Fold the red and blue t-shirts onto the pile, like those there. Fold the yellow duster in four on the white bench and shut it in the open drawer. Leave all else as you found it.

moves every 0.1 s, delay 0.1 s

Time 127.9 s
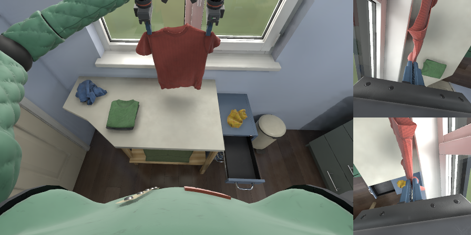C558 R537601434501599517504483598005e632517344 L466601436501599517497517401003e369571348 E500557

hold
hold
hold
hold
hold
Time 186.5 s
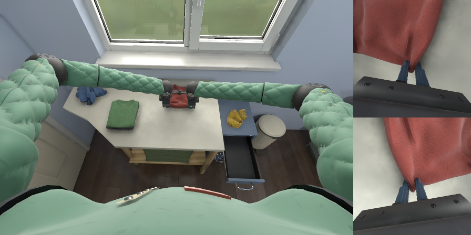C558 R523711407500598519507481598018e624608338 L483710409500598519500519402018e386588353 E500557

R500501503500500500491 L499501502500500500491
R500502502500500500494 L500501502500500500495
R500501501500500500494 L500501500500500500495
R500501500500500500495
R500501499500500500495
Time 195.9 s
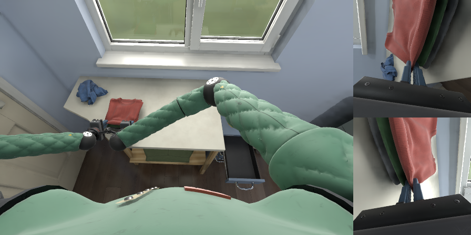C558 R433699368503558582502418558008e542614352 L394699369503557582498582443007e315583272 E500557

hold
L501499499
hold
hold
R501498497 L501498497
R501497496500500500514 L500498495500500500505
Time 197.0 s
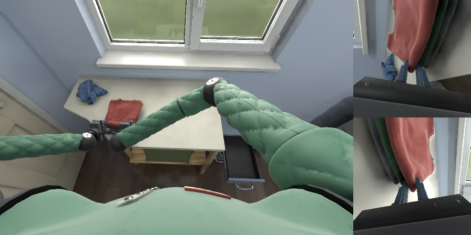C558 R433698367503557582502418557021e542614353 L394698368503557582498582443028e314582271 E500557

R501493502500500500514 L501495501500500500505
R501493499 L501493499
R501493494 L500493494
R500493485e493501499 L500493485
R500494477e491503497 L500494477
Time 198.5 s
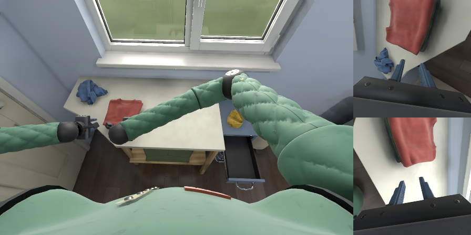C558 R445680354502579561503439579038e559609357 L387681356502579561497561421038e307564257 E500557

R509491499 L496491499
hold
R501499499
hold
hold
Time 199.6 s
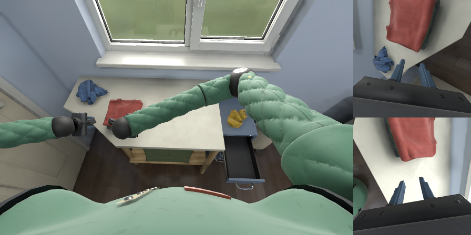C558 R448678354503582557503443582038e565607358 L386678356502582558497558418038e307561255 E500557

R502500508497500501500 L498496506497497499503
R504502518495500501497e507495502 L494493515495493497510
R507504528493500500500e510493503 L492492524493489495500
R507505534491500500500e512494502 L489491529492486494506
R507506535489500501497e511496501 L488490530491485494500
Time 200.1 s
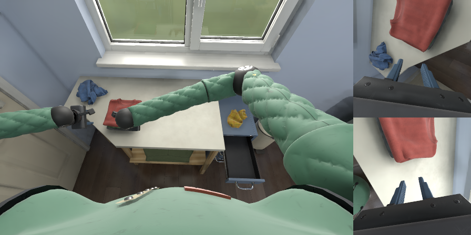C558 R450680364502587549503451587035e569605359 L382676364500586551511550414054e307561258 E500557

R506506533489500501494e508497501 L488490529491486494507
R505507530490500501500e504499500 L489491528491486494500
R504507528490500501500e501500500 L488491527491485494506
R504508525490500501500e498502499 L489492527491485494500e508501528
R504509525490500501497e496503499 L488493526491485494506e509501529
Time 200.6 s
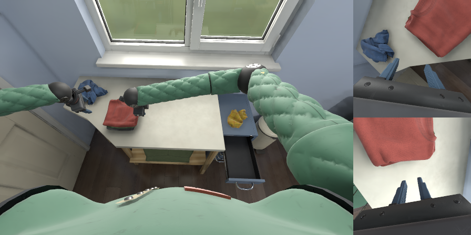C558 R452685382501596529503471596029e575603358 L375671382499594533543530415067e310562271 E500557

R503510521491500501500e493504499 L489494525492485495500
R502510519493500501500e491505499 L490494525493484496506
R501512518494500501500 L490494525495484496500
R501514518495500501500 L489495524496483497506
R501515517495500500500 L489495524496483498500
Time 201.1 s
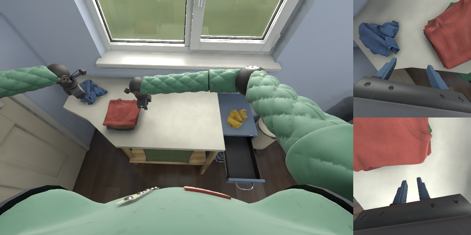C558 R453692392500599516504484599026e573604357 L369669394500598522567516428085e313562279 E500557

R500516516495500500500 L489495524496483498506
R500516514495500500500 L490496522496483498500
R500514512495500501500 L491496521496482498506
R499511509496500501500 L492496519496482497500
R499509507496500500500 L493497517496483497504e513505525
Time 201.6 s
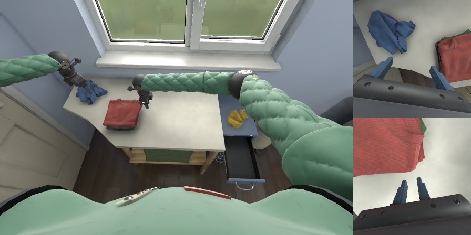C558 R452701401500600505504495600026e568609356 L363668408499599513588507454097e318565290 E500557

R497505504496500500500 L494497515496485498500e513504524
R496502501497500500500 L495497514497486499503e513506523
R492500499 L495500511497489500500e513507522
R487499499 L495501511497491500500
R484499500 L496501510497491500500
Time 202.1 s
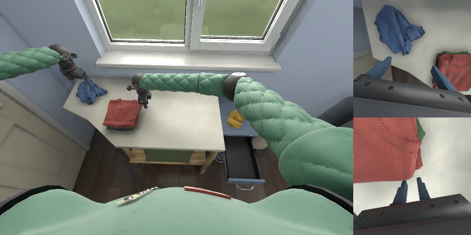C558 R449704403500600500504500600026e562611355 L359669416500600506598501478104e322566298 E500557

R483499500 L496502509497491500505
R486498500 L497501507498491500500
R489498499e478499499 L498500504498492500500
R497497499 L500499502498494500500
R505494498 L502498500499496500500
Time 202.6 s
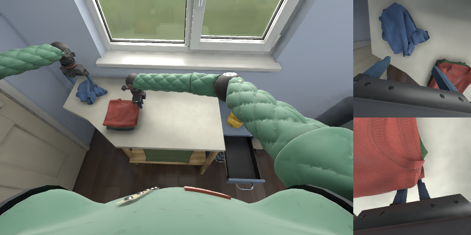C558 R441704403500600500504500600026e553610354 L357670420500600500600500494109e326567304 E500557

R514492496500500501497
R521491496500500501490 L501498499
R522491496500500500490
R518493497500500500510
R510496498
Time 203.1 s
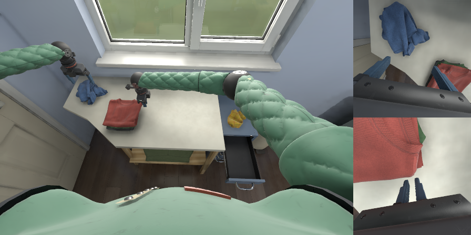C558 R449700402499600500504500600016e562609355 L357670420500600500600500496109e326568305 E500557

hold
hold
hold
hold
hold
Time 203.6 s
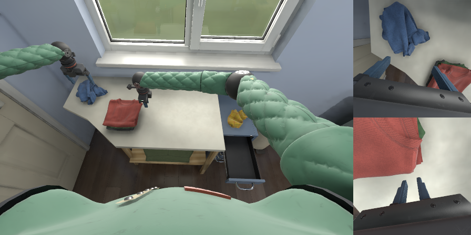C558 R451700402499600500504500600026e565609355 L357670420500600500600500496109e327568305 E500557

hold
R504495498500501501500 L504502501500504500495
R508491497500502502504 L507507505500509500484
R513488497500503503500 L510512508500514501500
R517486497500504504507 L511514509500517501489
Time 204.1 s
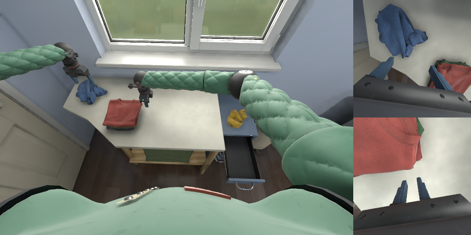C558 R453698401497600500506500600029e568609356 L358673422500600500599500487093e328569307 E500557

R519484496500504504500e519497500 L512515509500518500500e520512524
R521483495499503504500 L511514509500518500489
R522482494499504504500 L510514509500518500500
R523482494500504504505 L509515507500518500489
R524480494500504504500 L508513506501519500500
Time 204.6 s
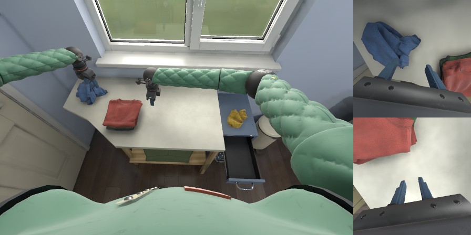C558 R463690399490599500514501599038e584607354 L364683428500600499589500454062e334574314 E500557

R526480494499504504503 L507513505501519500490
R527480494499504504500 L507512505500518500500
R528479494500504505504e529494494 L505511504500517501500
R529478493499504506500 L504511503501513501500
R529477493499504507503 L504510502501509500496
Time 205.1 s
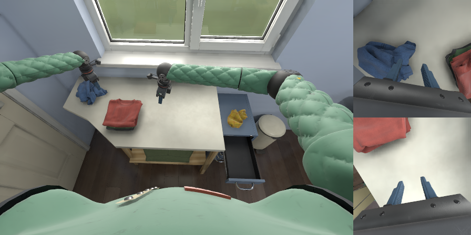C558 R478679396481598501521503598045e603604350 L366690431499600499568500427050e339578319 E500557

R532477493499504508500 L503509501501508500500e515510514
R535476492498504509504 L503509501501508501500
R537475492498504509500 L503509502501507501500
R539474491498504509504 L503509501501507501496
R540472491499504509500 L502508501501508501500
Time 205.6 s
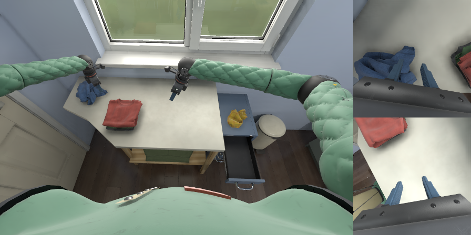C558 R496666392466594500528509596056e626601340 L367697433499600501556501417042e341581322 E500557

R540472491499503509503e540489475 L502508501501508500500
R539474491499503508500 L502507500501507500500
R536477492499503507500 L501505499501506501500
R529481493499502506500 L501503499501504501500
R522485495499502504500 L501502500500503500497
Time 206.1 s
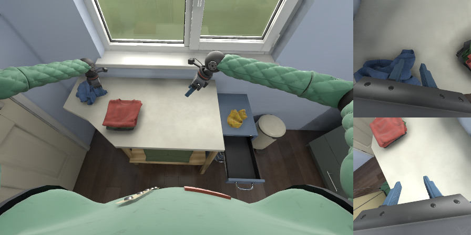C558 R518652388452588502532516593059e653594322 L367702434498600503544503410042e343585323 E500557

R511491497499501502500 L501501500500502500497
R504497498 L501499499500501500497
L500498499
hold
hold
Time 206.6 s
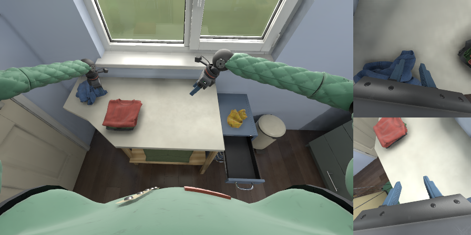C558 R520650387450587501533517593059e655593320 L367703434498600502542503409039e343585323 E500557

hold
hold
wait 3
L501504499501500500500
L501512499502500500500
L501515498502500501500
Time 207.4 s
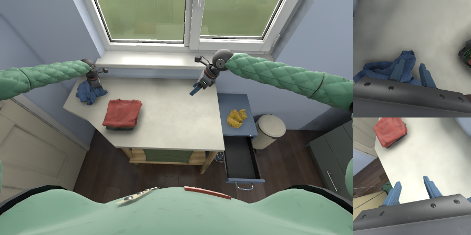C558 R520650387450587501533517593059e655593320 L367704434498600503542503409039e344586323 E500557

L501513498
L501508499
L501501499501500500500
hold
hold
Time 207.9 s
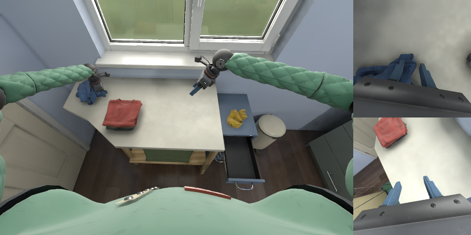C558 R520650387450587501533517593059e655593320 L368710434498600505542505410039e345589323 E500557

L501498499
hold
L501499499
hold
L501499499
L501499499
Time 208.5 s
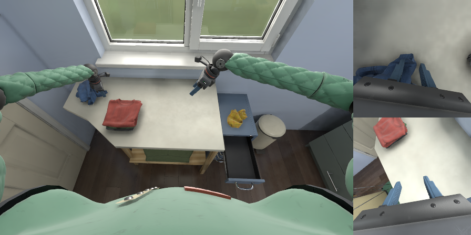C558 R520650387450587501533517593059e655593320 L368710434498600505542506410039e345589323 E500557

hold
L501499499500500500495
L501500499
L500500500500500500490
hold
L500498500500500500491
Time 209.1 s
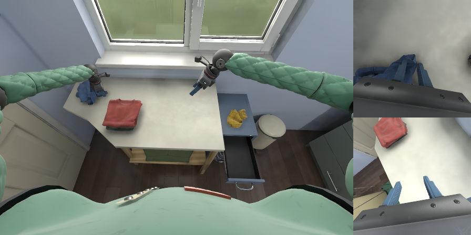C558 R520650387450587501533517593059e655593320 L367711434498600505542506410028e346590324 E500557

L500499500
L500500500500500500495
hold
L501499500500500500493
L500500501500500500493
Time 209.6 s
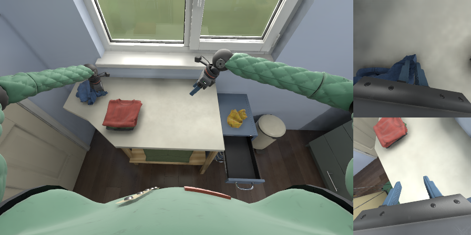C558 R520650388450587501532517593059e655593320 L367711435498600505542506410015e346590324 E500557

L500500501
hold
L500500500
hold
hold
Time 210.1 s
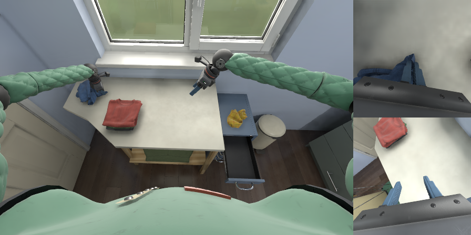C558 R520650388450587501532517593059e655593320 L367711436498600505542506410006e347591325 E500557

hold
L499487498501500501500
L497475497
L495463497502500501495
L495453497503500501500e487480494
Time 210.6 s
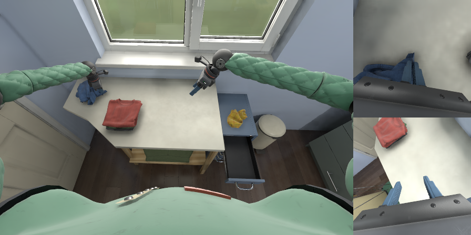C558 R520650387450587501532517593059e655593320 L366705435497600506542507410005e344588323 E500557

L496447497504500501500e486477494
L497449497503500500500e489480494
L496450497503500501500e490482494
L496450497503500501500e490483492
L497450496504500501500e490483492
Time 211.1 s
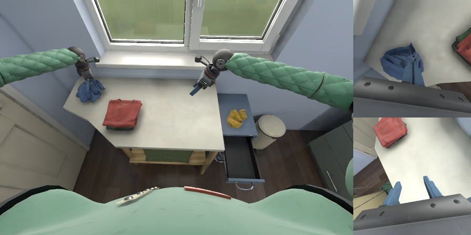C558 R520650388450587501532517593059e655593320 L363675434495599514542514410002e331572313 E500557

L497448497505500502500e490483490
L497450496505500502500e492485492
L497449496506500502500e492483492
R501499499 L497449496506500502500
L498450496505500502500
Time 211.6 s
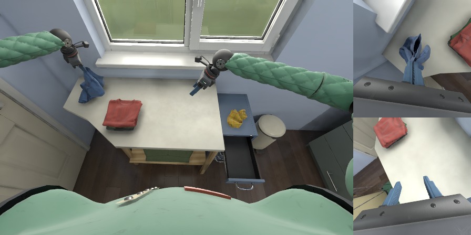C558 R521650388450587501532517593059e656593320 L361651433492597523541524412002e324562305 E500557

L498448496505500501500
L499449496506500501500
L499451495506500502500e496488494
L500449495506500502500e497487496
L501449495506500502500e497488495
